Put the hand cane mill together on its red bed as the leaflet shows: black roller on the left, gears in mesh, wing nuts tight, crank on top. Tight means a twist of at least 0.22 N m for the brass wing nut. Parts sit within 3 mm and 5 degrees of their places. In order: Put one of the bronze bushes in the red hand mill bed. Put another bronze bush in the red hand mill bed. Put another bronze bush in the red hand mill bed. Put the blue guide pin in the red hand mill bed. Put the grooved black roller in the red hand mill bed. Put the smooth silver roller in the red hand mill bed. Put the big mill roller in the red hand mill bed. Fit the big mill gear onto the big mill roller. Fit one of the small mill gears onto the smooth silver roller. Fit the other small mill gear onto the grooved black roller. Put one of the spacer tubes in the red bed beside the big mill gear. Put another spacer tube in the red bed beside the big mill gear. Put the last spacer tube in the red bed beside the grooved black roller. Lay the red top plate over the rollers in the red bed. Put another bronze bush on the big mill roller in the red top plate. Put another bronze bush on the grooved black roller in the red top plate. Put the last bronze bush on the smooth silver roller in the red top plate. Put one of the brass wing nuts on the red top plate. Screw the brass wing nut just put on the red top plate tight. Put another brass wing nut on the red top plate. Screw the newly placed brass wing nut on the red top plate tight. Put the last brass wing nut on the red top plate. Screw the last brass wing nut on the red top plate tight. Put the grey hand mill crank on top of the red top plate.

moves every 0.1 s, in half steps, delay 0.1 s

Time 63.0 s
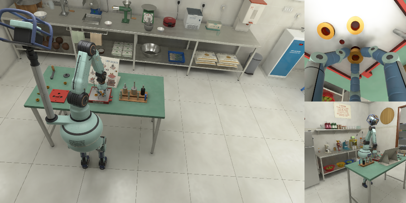C547 R418846585500600500599500515023t500480646i517510646m483509646e404703557

R500510500
R500510500
R500510500
R500506500
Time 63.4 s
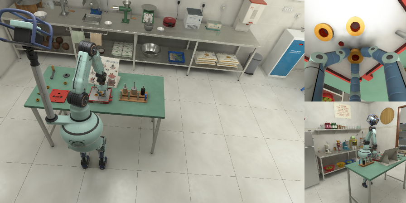C547 R418849585500600500599500515023t500480646i517510646m483509646e405704559

hold
hold
R500498500t500509496i490494495m510494495
R500498500499500502500t500499500i499500500m501500500
R500498500t500498500i502501500m498501500
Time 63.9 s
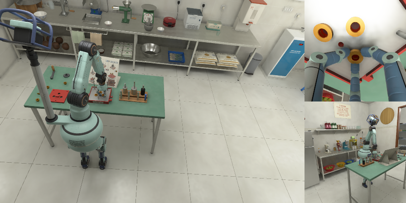C547 R418849585500600500599500515024t500480647i518510646m483510646e405705559

Rt500496500i503502500m497502500
Rt500495500i505502500m495503500
Rt500495500i504502500
Rt500497500
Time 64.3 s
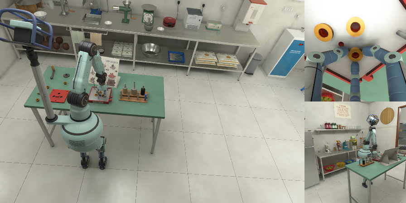C547 R418849585499600500599501515033t500475647i522512647m479512647e405705559

R500492500i501501500m499501500
R500470500
R500442500t500502499i498499499m502499499
R500414500t500506498i492496497m508496497
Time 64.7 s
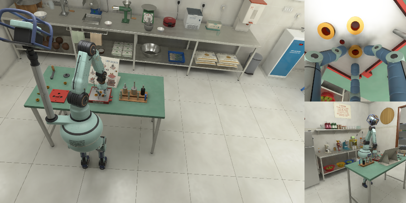C547 R418844585499600500599501515037t500473647i523513647m477513647e405703557

R500396500t500501500i498499500m502499500
R500392500t500506498i492496497m508496497
R509402502t500499501i501500501m499500501
R527428500498498499500t500506498i493496497m507496497
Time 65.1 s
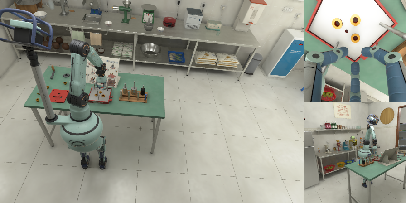C547 R418822585499600501599501515025t500478645i517510645m483510645e398692538

R554454500t500498501i502501501m498501501
R584480500498498499500t500504499i495497499m505497499
R607496500500496500500t500498502i504502503m496503503
R616502498500496500500m496502502
